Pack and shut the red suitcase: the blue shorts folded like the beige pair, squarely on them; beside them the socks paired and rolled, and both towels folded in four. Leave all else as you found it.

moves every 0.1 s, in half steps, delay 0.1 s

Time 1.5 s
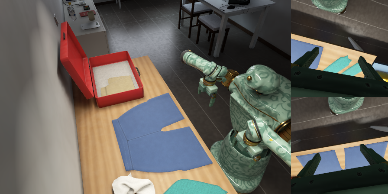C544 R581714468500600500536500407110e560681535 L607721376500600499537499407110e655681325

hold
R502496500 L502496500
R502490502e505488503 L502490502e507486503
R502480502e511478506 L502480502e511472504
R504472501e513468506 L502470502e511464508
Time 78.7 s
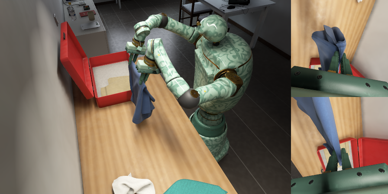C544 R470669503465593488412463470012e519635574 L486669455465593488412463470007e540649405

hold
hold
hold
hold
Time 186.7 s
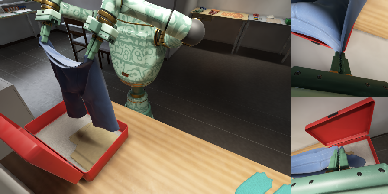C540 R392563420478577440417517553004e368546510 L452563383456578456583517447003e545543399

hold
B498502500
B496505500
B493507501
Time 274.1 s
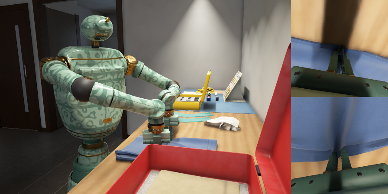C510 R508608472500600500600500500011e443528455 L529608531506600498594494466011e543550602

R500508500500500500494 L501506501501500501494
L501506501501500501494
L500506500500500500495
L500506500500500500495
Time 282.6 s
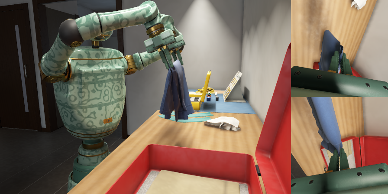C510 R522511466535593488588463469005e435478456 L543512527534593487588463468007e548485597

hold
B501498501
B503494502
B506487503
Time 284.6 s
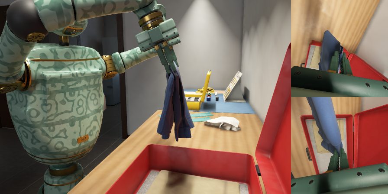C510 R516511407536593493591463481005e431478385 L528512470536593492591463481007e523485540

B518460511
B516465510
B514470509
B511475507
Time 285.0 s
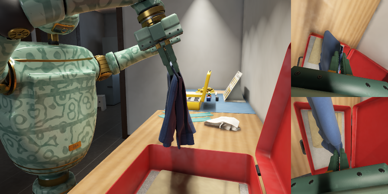C510 R516511392536593494592463484005e431478367 L526512455536593494592463484007e518485526

B508481505
B506488503
B503494502
hold
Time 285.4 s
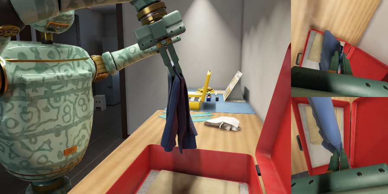C510 R516511384537593495592463486005e432478358 L525512448536593494592463486007e516485518

hold
hold
hold
hold
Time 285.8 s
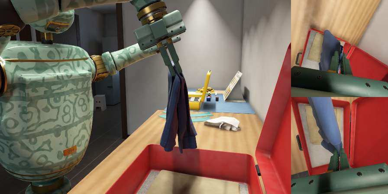C510 R516511384537593495592463486005e432478358 L525512448536593494592463486007e516485518

hold
R499498501
hold
hold
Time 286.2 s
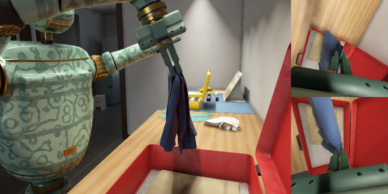C510 R516511385537593495592463486005e432478358 L525512448536593494592463486007e516485518

hold
hold
hold
R498498490499504499500 L507498490500504500500
R499498480499506499500 L514498477500506497500
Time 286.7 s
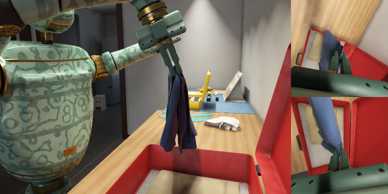C510 R516511385537593495592463486005e432478358 L525512448536593494592463486007e516485518

R502500474500508497500 L519500471500506497500
R502500474500508497500 L519500471498508496500
R502498477498508496500 L518498473498508496500
R501498479497508497500 L518498473498508496500
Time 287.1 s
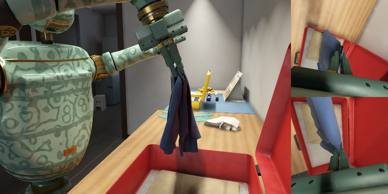C510 R516511380537592493591462481005e431478357 L529512442537593492591462481007e517487513

R502498477499508499500 L518498473498508496500
R502498477500508497500 L518500473498508496500
R502500477498508496500 L519498474498506496500
R501500476497506497500 L519498471498506496500
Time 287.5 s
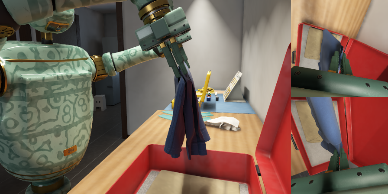C510 R517511375538592490589460476005e430479356 L533512437539592490589460476007e518490508

R501498476497506497500 L518498473497508497500e505524472
R501498479498508496500 L518500473499508499500
R501498479500508497500 L519498474498508496500
R502500477500508497500 L518498473498508496500
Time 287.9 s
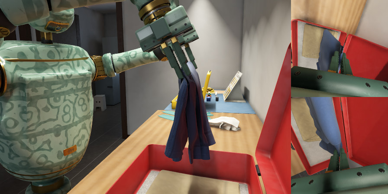C510 R518511370540591487586458472005e429479354 L537512431539591487587459472007e519494502

R502498477498508496500 L518498473498508496500
R502500477497508497500 L519500474498506496500
R511508483498504496500 L522506480497504494500
R522516488498502496500 L524516487497502494500
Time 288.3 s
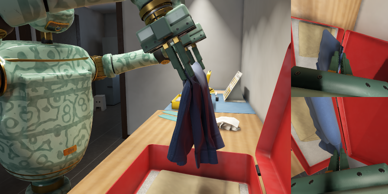C510 R519511365541590484584456468005e429480354 L542513425540590485584457468007e519497497

R527520489497500494500 L527520489498500493500
R527520489497500494500 L528520491498500493500
R525520488497500494500 L525518488496500493500
R527518489496500493500 L527518489496500493500
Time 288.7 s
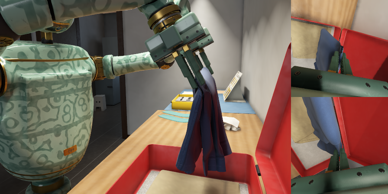C510 R524516362543588483582453468005e432483354 L548517422543589483582454467007e519503494

R527520492497500492500 L527520492498500493500
R525518491498500493500 L525520491498500493500e500534489
R525520488497500494500 L525520488496500493500
R525520488497500494500 L527520489497500494500
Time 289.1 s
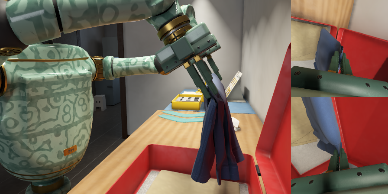C510 R530520360547586482580449469005e435487355 L554522419547586482580450468007e519509492

R520524494497500494500 L521522492497500494500
R513526495 L513526495
R510528495498502496500 L508528497498500496500
R510530495 L511530497
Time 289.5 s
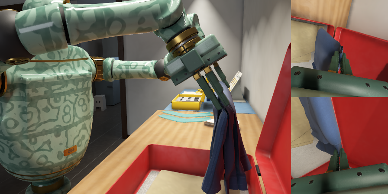C510 R535526358549585480579447469005e437491356 L558527417549585480579447469007e519515491

R510530495500500497500 L511530497498500496500
R511528497 L511528497
R511528497498500496500 L510528495498500496500
R508528497 L508526497
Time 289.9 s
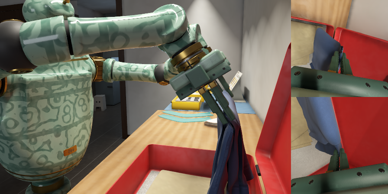C510 R538533357551584480578445469005e439496356 L561534417551584480578445469007e519519491

R504516498 L504516498
hold
hold
hold
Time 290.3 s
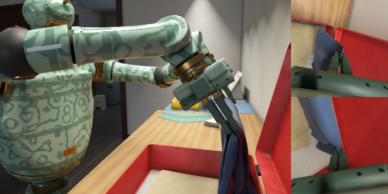C510 R539537356552583479577444469005e439498356 L563538416552583480577445469007e519522491

hold
hold
hold
R499496499
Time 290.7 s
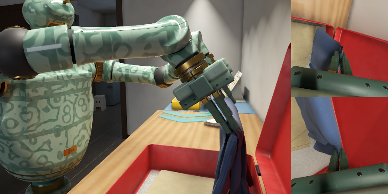C510 R539537356552583479577444469005e439498356 L562538416552583480577445470007e519522491

hold
hold
hold
hold
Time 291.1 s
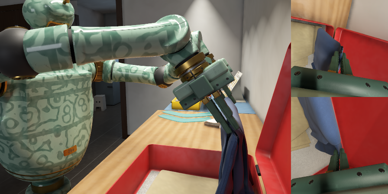C510 R539537356552583479577444469005e439498357 L562538416552583480577445470007e519522491

R497498500
hold
hold
hold
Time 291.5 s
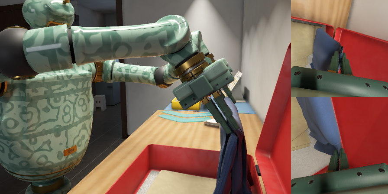C510 R539537356552583479577444469005e439498356 L562538416552583480577445470007e519522491

hold
hold
hold
hold
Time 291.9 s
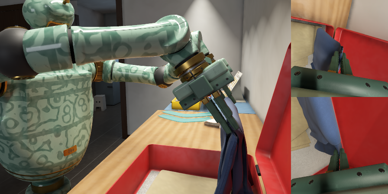C510 R539537356552583479577444469005e439498356 L562538416552583480577445470007e519522491

hold
hold
R496510502 L499510501
R494522503 L496522502
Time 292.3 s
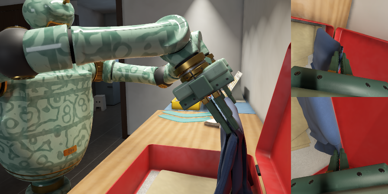C510 R539537356552583479577444469005e439498356 L562538416552583480577444470007e519522491

R494528503 L494528503
R494524503 L493526504
R492524503 L490524505
R489524503500500500500 L490522505
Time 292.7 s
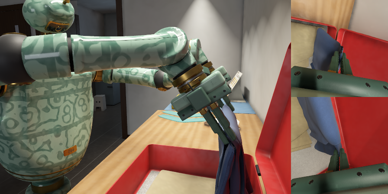C510 R538543357552583479577444469005e438501355 L561545416552583480577444470007e518525493

R487522505 L490524505
R489522506 L490522505500500500500
R490524505 L490522505
R489524503501500501500 L489524506
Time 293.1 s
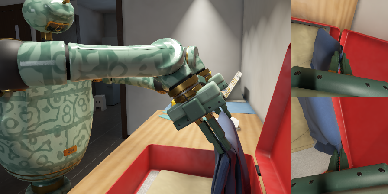C510 R536549358552583479577444470005e437503353 L560550417552583480577445470007e518529495

R489524503 L489524506501500501500
R490522505 L490522505
R489524506 L489522503
R487522505499500501500 L487522505
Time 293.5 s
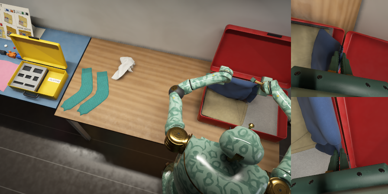C564 R682809419517584552527445579005e695761321 L622810439517584552526445580007e546787395

R495520486497500500500 L495522486497500500500
R493518481 L493518481
R494518479497500503500 L492516480497500500500
R494516479496500501500 L492516480
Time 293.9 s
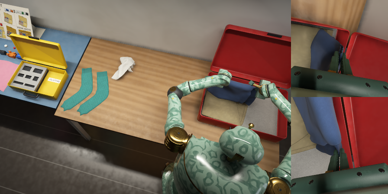C564 R681814416517584551527446580005e696763320 L621815436517585551526447580007e544789394

R494518479 L492518480497500503500
R492518480497500500500 L492518480496500501500
R492518480496500501500 L494516479496500501500
R494516479 L492518480
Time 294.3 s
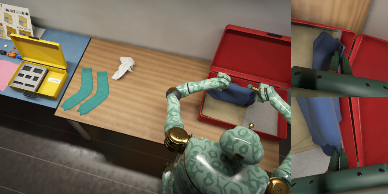C564 R680818412517586549527449582005e698764318 L619819432516586548527449582007e542791394

R492518477497500503500 L492520477496500501500
R492518477496500501500 L492520477496500501500
R491520476496500501500 L491518476496500501500
R492520474496502501500 L491520476496500501500
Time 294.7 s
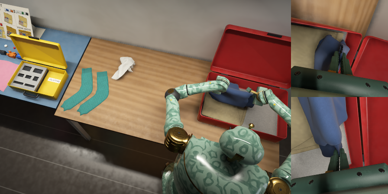C564 R678822407516587546527451583005e700765317 L618824427515587546527452583007e540793393

R492520474496502501500 L491520476496500501500
R492520474494500503500 L491520476496500501500
R491520476 L491520476494500503500
R491520476496500501500 L491522476
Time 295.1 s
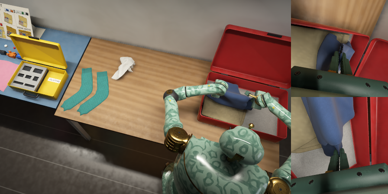C564 R677827402514589543528455584005e702767315 L616828422515589543528455585007e538795392

R491520476496500501500 L491520476497500503500
R492518477496500501500e504514496 L492518477496502501500
R496512484 L495510486
hold
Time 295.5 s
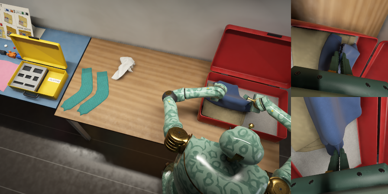C564 R675831397514590541529457586005e703769313 L614833417514591540529458586007e536797392

hold
R500498500
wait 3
R496504490496500501500 L496506490499500501500
R492512483493500501500 L492512483494500503500
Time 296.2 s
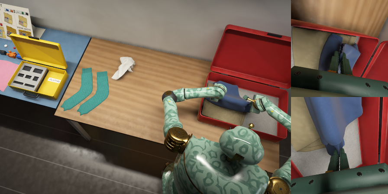C564 R675832397513591540529458586005e704769313 L614833417514591540529458586007e536798392

R491516479493500501500 L489514480493500504500
R491516479494500503500 L489514480494500503500
R491516479493500504500 L489514480494500503500
R489516477491500503500 L489514477493500501500
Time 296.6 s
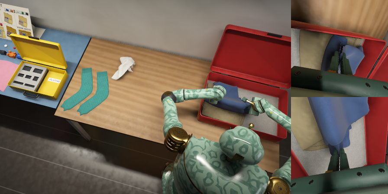C564 R673835393512593536529462588005e704770312 L612836413512593536529462588007e535799391

R489516477493500501500 L489514477491500503500
R491516479493500501500 L489514480493500504500
R491516479494500503500 L489512480494500503500
R489516480493500504500 L489514480493500501500
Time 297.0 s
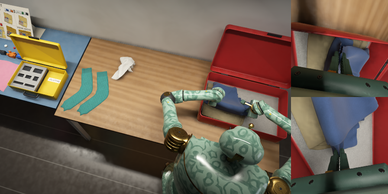C564 R671839388511595531529468590005e704771312 L610840408510595531530468590007e534799391

R489516480491500503500 L491514479493500501500
R489516480493500501500 L491514479493500504500
R491516479494500503500 L491514479493500504500
R494516476494500503500 L491514479494500503500
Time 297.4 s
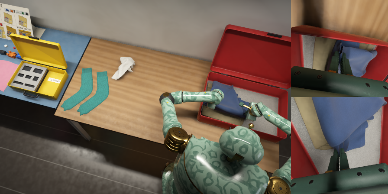C564 R669843384509596526530472591005e704773312 L608843404508596526530473591007e532800390

R492516474493500501500 L492516477493500501500
R492516477493502501500 L491516476493500501500
R492516477493502501500 L489516477494500503500
R492516477494500503500 L491516479493500504500
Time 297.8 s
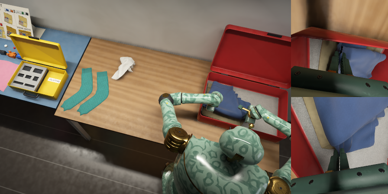C564 R668847379508597521531477592005e705774311 L607847399507597522530477592007e531802389

R492516477493500504500 L492516477491500503500
R492516477491500503500 L492516477493500501500
R492516477493500501500 L492516477494500503500e497514491
R492514477494500503500 L494514479494500503500
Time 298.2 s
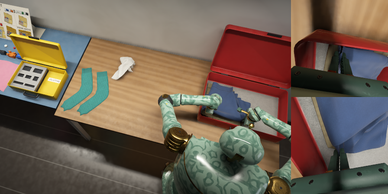C564 R666850374506598517531482593005e705776310 L605850395506598517531482593007e530803388

R496508484 L495508486
hold
L499500499
hold
R499500499
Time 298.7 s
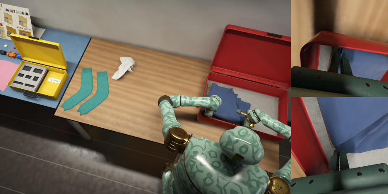C564 R665852372505599515531485594005e706777309 L604852392505599515531484594007e530805387

R497502497497500500500 L496500496497500500500
R495502494 L493502493496500501500
R495504491496500501500 L495504491494502503500
R496504490496500501514 L495504491496502501506
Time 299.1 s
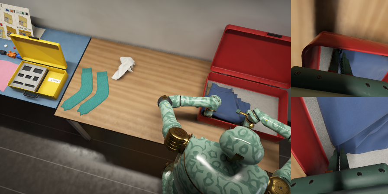C564 R665853371505599513531486594005e705777310 L604853392505599513531486594007e530805387

R497502494497500500505
L499498499499500501496
hold
R500498500499500501510 L499500499500500500508
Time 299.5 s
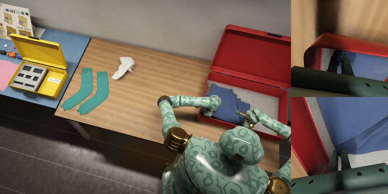C564 R664853371504599512531488594009e705777310 L603853391504599511532488594011e529805387

L499500499
hold
hold
R500500500501500499510 L500498500500500500510
